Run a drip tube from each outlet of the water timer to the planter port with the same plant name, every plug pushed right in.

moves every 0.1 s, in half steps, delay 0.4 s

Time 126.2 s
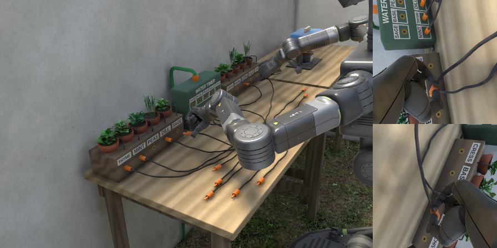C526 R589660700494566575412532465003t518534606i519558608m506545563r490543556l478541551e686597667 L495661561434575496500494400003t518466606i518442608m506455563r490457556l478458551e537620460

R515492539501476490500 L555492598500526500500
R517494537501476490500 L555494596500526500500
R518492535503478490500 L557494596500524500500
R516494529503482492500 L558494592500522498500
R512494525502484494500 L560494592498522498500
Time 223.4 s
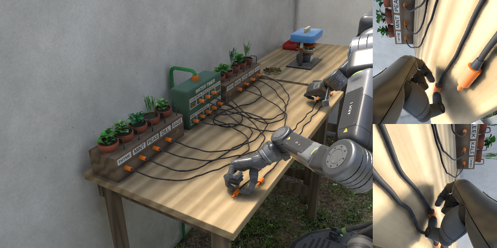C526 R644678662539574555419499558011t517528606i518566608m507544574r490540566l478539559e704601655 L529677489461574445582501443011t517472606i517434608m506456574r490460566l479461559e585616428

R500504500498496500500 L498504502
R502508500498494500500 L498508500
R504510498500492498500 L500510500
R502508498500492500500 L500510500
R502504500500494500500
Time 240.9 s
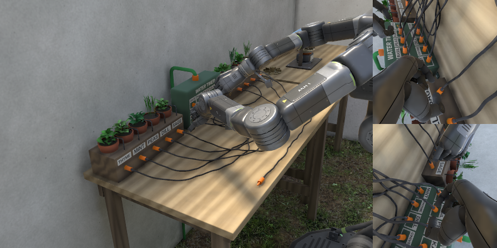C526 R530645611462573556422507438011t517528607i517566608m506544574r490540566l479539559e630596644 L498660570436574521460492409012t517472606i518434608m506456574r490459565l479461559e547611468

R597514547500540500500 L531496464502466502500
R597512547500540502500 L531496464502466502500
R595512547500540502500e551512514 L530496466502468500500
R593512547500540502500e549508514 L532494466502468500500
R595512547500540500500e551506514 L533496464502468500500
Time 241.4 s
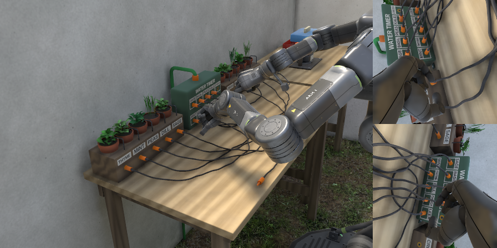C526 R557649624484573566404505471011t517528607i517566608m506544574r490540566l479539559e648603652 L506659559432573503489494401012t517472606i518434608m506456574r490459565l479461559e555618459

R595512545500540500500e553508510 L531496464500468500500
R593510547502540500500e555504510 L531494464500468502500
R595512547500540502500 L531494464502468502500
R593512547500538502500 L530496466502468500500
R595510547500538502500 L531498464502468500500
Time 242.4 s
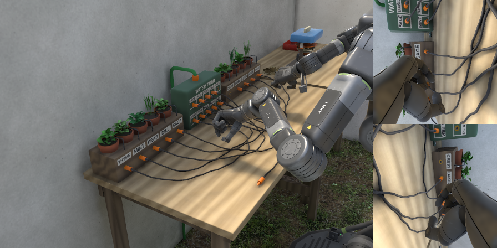C526 R603654646524574563406501535011t517528607i517566608m506544574r490540566l479539559e674605657 L520658541439574471541498409012t517472606i518434608m506456574r490459565l479461559e567628456

R581518540500516500500 L538504451502468500500
R580518538502512500500 L540508447502468500500
R578518536500508500500 L542514445500472500500
R572520533500504500500 L542518445500476500500e528502474
R572520535 L540522445500480500500
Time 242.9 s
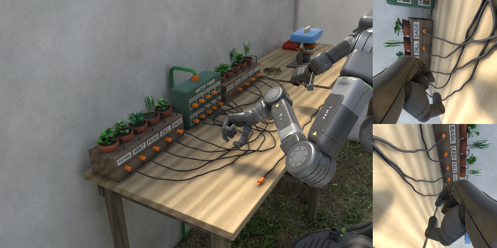C526 R626658658539574554418500558011t517528607i517566608m506544574r490540566l479539559e692600658 L529658531449573456565499424012t517472606i518434608m506456574r490459565l479461559e573633456

R570522535 L538524447500486500500
R572520535 L538526449500492500500
R572522533 L538528451
R566520531 L533528456
R556516528 L527526464
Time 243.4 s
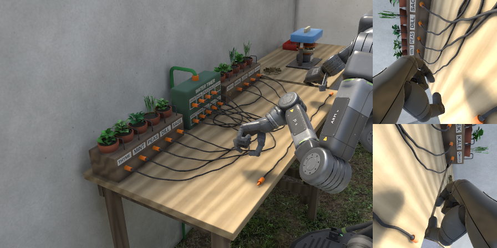C526 R647664668542574552422500563011t517528607i517566608m506544574r490540566l479539559e711589656 L541662515461574446581500441012t517472606i518434608m506456574r490459565l479461559e582634448

R539510521 L516518475
R519504511
hold
hold
L498500500
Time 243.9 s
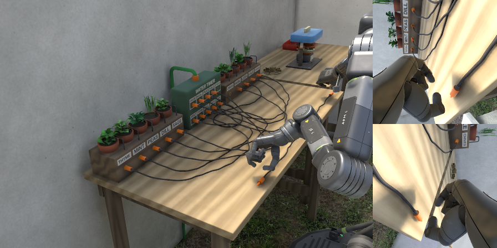C526 R663669675542574552422500563011t517528607i517566608m506544574r490540566l479539559e719581653 L549668505462574445582501443012t517472606i518434608m506456574r490459565l479461559e587629439

hold
hold
R494500500 L496500500
R492500499 L494502500
hold
R496500500
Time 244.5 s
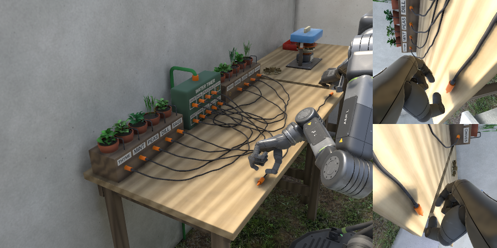C526 R666669676542574552422500563011t517528607i517566608m506544574r490540566l479539559e720579653 L550670504462574445582501443012t517472606i518434608m506456574r490459565l479461559e588628437

hold
hold
R500516500500498500500 L500518500
R500532498500496500500 L502534500500498500500
R500540498500496500500 L502542500
R498536500500496500500 L500536500
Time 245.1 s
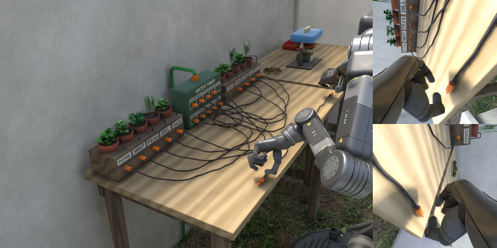C526 R665670676542574552422500563011t517528607i517566608m506544574r490540566l479539559e720580653 L549670503462574445582500443012t517472606i518434608m506456574r490459565l479461559e588628437

R498528500 L500526500e500500502
R500520500 L500518498
R498508500 L498510500
hold
L498502500500500498500
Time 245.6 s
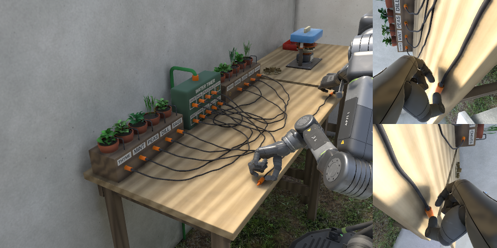C526 R665677676541574553421500561011t517528607i517566608m506544574r490540566l479539559e718584654 L550677504462574445583501444012t517472606i518434608m506456574r490459565l479461559e590630438

hold
Rt501500500
Rt501504500i501495500 Lt501496500i500504500
L498504500
Rt501504500i501495500 Lt501496500i501505500
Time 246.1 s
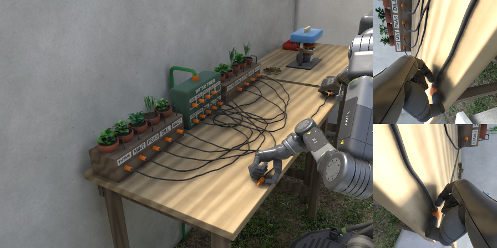C526 R665679676540574554420499561011t517529606i517566608m506544574r490540566l479539559e717586654 L550679503462574445583501444011t517472606i518434607m506456574r490459565l479461559e590630438

R498502498i500495500 Li500504500
Rt500502500i500495500 Li500504501
Rt500502500i500495500 Lt500498501i500504501
Rt500499500i500499500 Lt500497500i500505500
Rt501501498i501497498m500500499r500500499 Lt500497500
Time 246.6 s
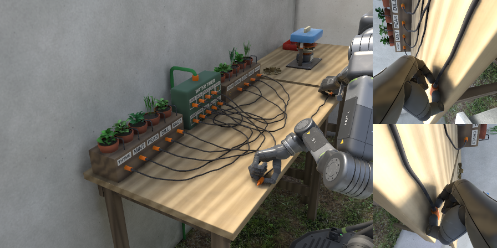C526 R665679676540574554420499560005t517532606i518562608m506544574r490540566l479539559e717586654 L550679503462574445583501444006t517468606i518438607m506456574r490459565l479461559e590630438

Rt501505497i501494497m500500497r500500497l500500498 Lt500500499i500502499
Rt501508496i501491496 Lt501497498i501505498m500500498r500500499l500500499
Rm500500497r500500497l501500497 Lt502494496i502508496m500500497r500500497l500500497
R500502498t501508497i502491496m500500497r500500497 Lt502492496i502509496m500500497
Rm500500497l501500498 Lt501492497m500500497r500500497l501499497
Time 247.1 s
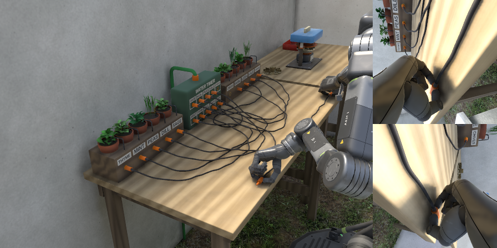C526 R665679676540574554420499561003t517533606i518559607m506544573r490540565l479539559e717586654 L550679504462574445583501444003t517466607i518440608m506456574r490459565l479461559e590630438

R500500498m500500497r500500497l500500498 L502504500i501509496m500500497r500500497
R500490498m500500497l500500498 L502492500m500500497l501499498
R500476498m500500497r499500497l500500498 L500478500m500500497r500500497l500500498
R496462502500498500500i501492496m500500497r499501498l500501498 L496464502t501493497i502508496m500500497l500500498
R488458505500496500500t500504498i500495497l500501498 L491458507500504500500t500496498i501505498m500500497r500499497l500500498
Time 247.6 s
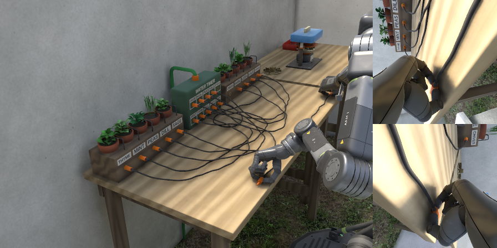C526 R665679676540574554420499561002t518534606i519559607m506544568r491540561l479539555e717586654 L550679503462574445583501444002t518465606i519441607m506456570r490459562l479460556e590630438

R465462516500488498500t500503499i500495498m500501498r500501499 L474456528498512500500t500497498i501504498m500500497l500499498
R438468524500478498500r500502499l500501499 L456456549498522500500m500499498
R420474532498468498500m500501500 L441458568498530498500r499499499
R411480536498464498500i501496498 L436460578498534498500
R407482538500464498500t500505498i501495497r500501499 L434462582498536498500t500495498i500505497r500499499e443494538
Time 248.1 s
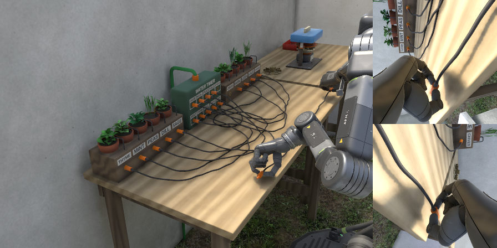C526 R664672677539574554419500559002t518534606i518559608m506544564r490540558l479540552e719581653 L549672505461574446582500442002t518466606i519441608m506456565r490459558l479460553e589629438

R407482536500462498500t500506497i501494497 L438464584498538498500i501506497r500499499e443490538
R406482531498462498500t500507497i501493496m500500499 L440464586498538498500t501494497i501507496e445490540
R408482528498462498500t501508496 L446464588500538498500t501492497i502508496
R404484523500460498500t501509496i502491495e467514514 L451466593500538498500t501492496i502509495
R406484519500460498500e461510515 L457466595500538498500m500500499l500499499
